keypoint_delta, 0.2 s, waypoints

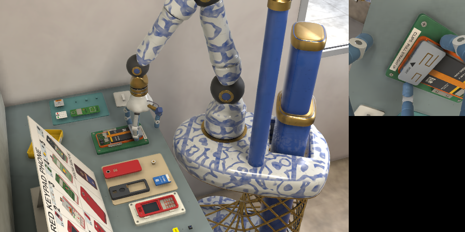R -116 969 1244, 0 100 -1, -95 0 -32, 95, tips 0 -56 147, 47 29 147, -47 29 147. Base. Camera 1000, 0 59 80, 100 0 0

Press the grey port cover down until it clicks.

R500500500505500502496500499t500500500i501500500m498499500 B500500500
